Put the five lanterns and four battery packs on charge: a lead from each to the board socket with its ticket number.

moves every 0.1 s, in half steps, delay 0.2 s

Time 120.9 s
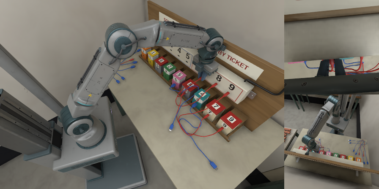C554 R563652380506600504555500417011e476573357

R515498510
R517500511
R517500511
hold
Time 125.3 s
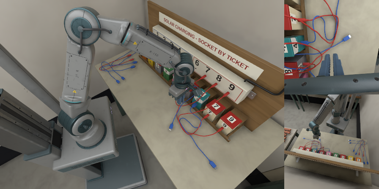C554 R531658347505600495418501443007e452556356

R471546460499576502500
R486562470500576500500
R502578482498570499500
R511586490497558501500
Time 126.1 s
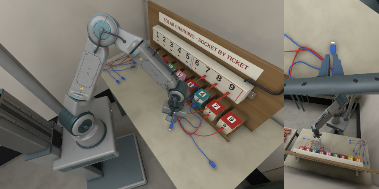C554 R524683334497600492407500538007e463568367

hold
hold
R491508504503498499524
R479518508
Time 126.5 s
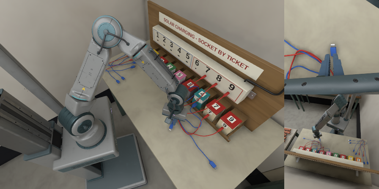C554 R524686334497600492408501539007e465570367

R468526513504498498500
R466530516504498498500
R475528510
R488524504503500499500
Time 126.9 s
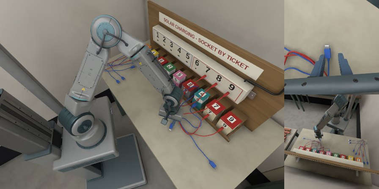C554 R519690336499600494408501538031e464569366

R493520503
R494512501
R497500501
R506488499
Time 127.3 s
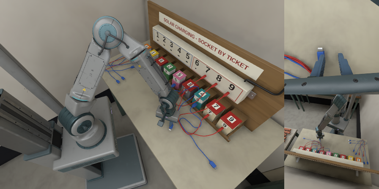C554 R516695337499600496408501538031e465569366

R517482496
R526482493
R527486491
R521488492
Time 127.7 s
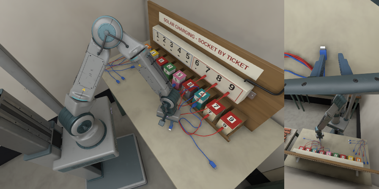C554 R518693337499600496407501538031e465569366

R514492497
hold
R503500499
hold
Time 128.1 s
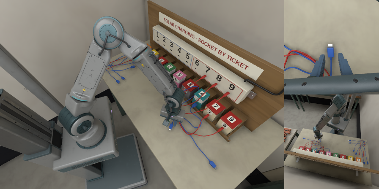C554 R522690336499600496408501538031e466570365

hold
hold
R500514500497502501500
R501526498496504502500
R501532498496504502500e519528519
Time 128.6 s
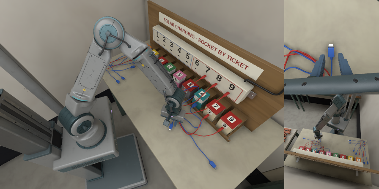C554 R522690336499600496408501538031e466570365

R499530497496504502500
R499522497497502501500
R500512500498502499469
hold
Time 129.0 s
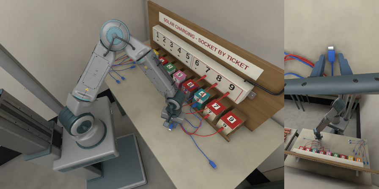C554 R522697335497600493409500541031e470575369

R500500500500500500500
hold
R500496500
R499482502
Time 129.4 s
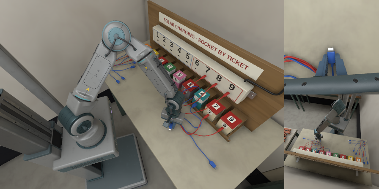C554 R522698335498600492409501541016e470576369

R498464506500494500500
R497440517500474500500
R492424528500452500500
R488420537500436500500
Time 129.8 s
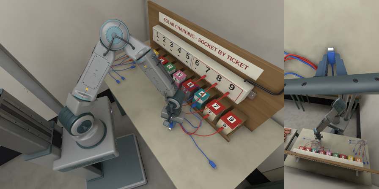C554 R522694336498600492408501540016e468574369

R487424544500428500500
R489432552499426502500
R489442559499426502500
R491450567500426500500
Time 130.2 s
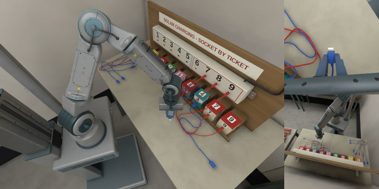C554 R520680342501600492400501504016e454562364

R491454570500424500500
R493456571500424500500
R494458574500426500500
R495458572502426501500
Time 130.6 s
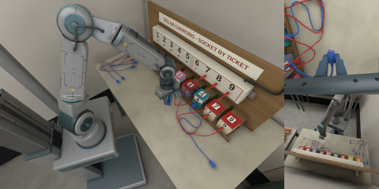C554 R518666357506600493417501445016e444555359

R497458572502426501500
R508464574500426500500e497500501
R524470579500424500500e511510516
R542480583500424500500
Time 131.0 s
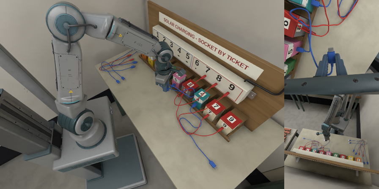C554 R517658371508600496452501412016e440551354

R558486584500426500500
R567492585500426500500
R567494585502428501500
R561496572503444499500
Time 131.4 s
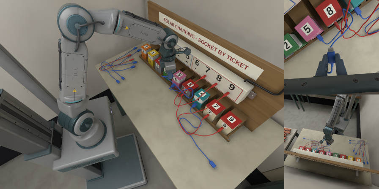C554 R523653388510600501506500400016e446556359

R553496555501462498500
R540498537501480498500
R530502524
R517502511
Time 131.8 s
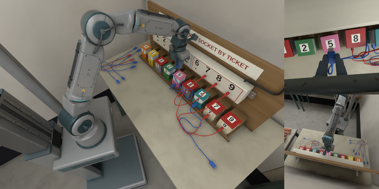C554 R538651405508600505553500415016e459565365

R508500503
R503498499
hold
R500500500
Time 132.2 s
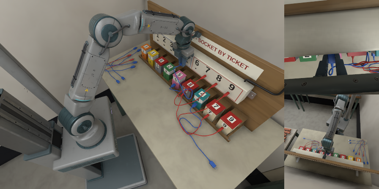C554 R542651409508600506555500417016e462568367

hold
R502500501
R507500504
R512502507
R515502510
R515502510
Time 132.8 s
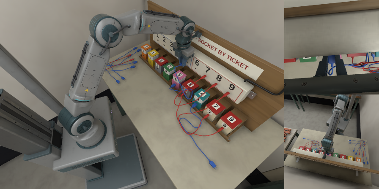C554 R543651409508600506555500416016e463569367

R517500511
R517500511
R514500509
hold
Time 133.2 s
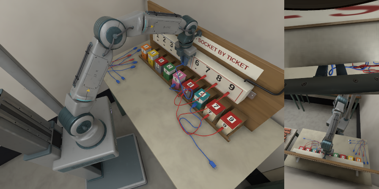C554 R546652411507600505555500416016e466572369

hold
R504500505
R499498502
hold
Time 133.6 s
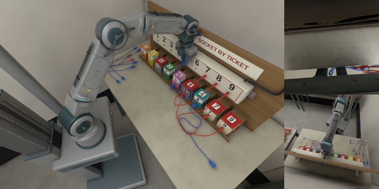C554 R546652411507600505555500417016e466573369

R500498500501500498511
hold
hold
hold
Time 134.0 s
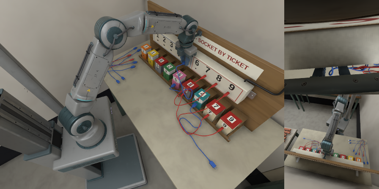C554 R546652411508599505555500416027e465571369

R500498500
R497486498
R492470495
R472460477
R459460456500506500500
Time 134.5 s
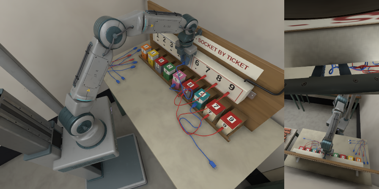C554 R546650411508599506555500416027e465571368

R472480421500522500500
R497506392499536502504
R515524379499544502500e492480471
R520526378500546500500e499488476
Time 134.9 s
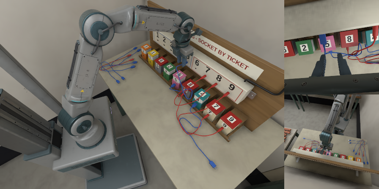C554 R540644399509599505546500411027e458562362

R519526380500546500500e506490475
R519526377500546500500e512494474
R519526377500546500500
R519526377500546500500
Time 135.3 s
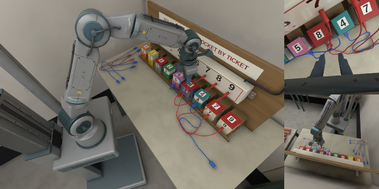C554 R544649372510600502514500401031e457559356

R520526378500548500500
R520526378500548500500
R519526380499546502500
R520526378500546500500
